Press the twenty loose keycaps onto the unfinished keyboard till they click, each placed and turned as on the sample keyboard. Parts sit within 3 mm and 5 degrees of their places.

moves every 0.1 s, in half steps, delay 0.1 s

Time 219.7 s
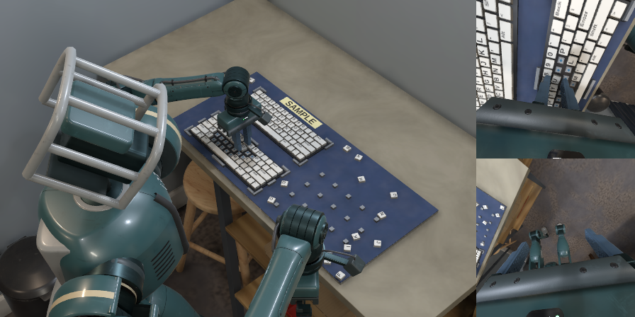C546 R512780424500600500495500400110e477735358 L482842585500600500420500439021e408796589

hold
hold
hold
hold
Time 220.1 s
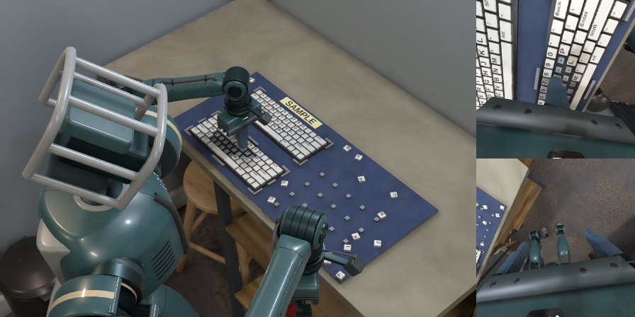C546 R512780424500600500495500400110e477735358 L482842585500600500420500439000e408796589

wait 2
L500502500
L501506498
L500508497
L500506500
hold
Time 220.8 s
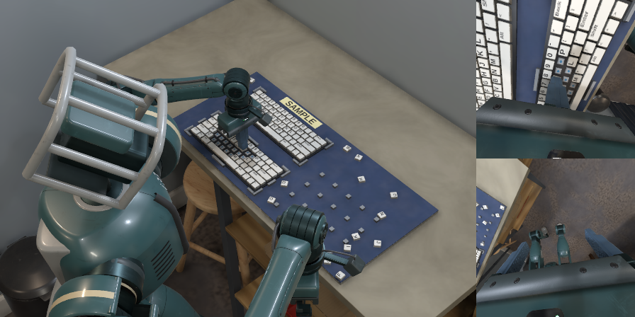C546 R512780424500600500495500400110e477735358 L482843585500600500420500439000e408797589

L500504500500498503500
L500504500500492503500
L500504500500488500500
L500504500498486499500
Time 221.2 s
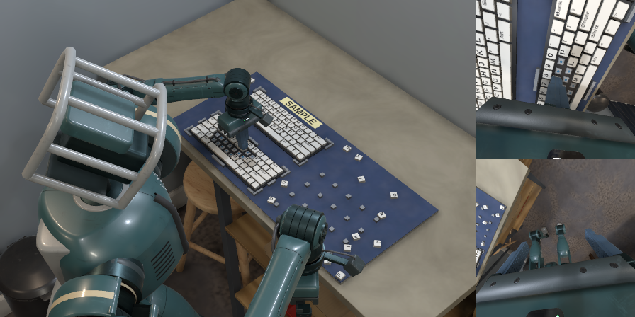C546 R512780424500600500495500400110e477735358 L482843585499600500423499437000e408797589

L500504500500488500500
hold
L499508502
L499514502
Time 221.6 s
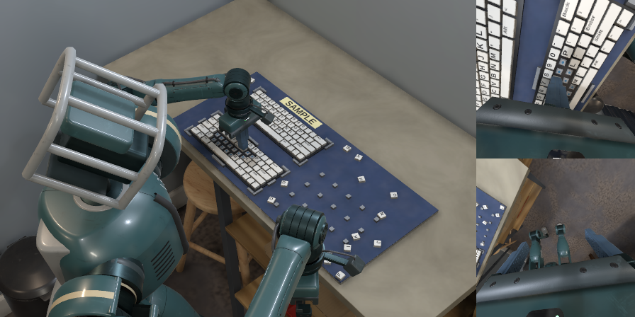C546 R512780424500600500495500400110e477735358 L482843585499600501427500432000e408797589

L499516502
hold
hold
L500518500
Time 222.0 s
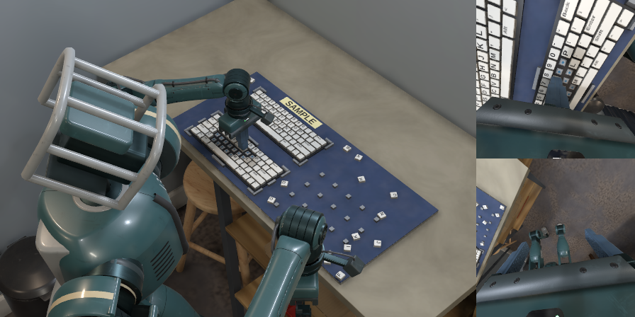C546 R512780424500600500495500400110e477735358 L482843585499600501427500432000e408797589

L500520500
L500522500
hold
hold
L498500499
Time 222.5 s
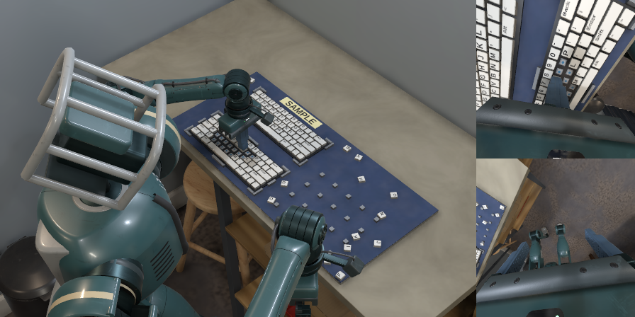C546 R512780424500600500495500400110e477735358 L482843585499600501427500432000e408797589

L498484499
L500480500e504518493
Le509538484
Le509550477
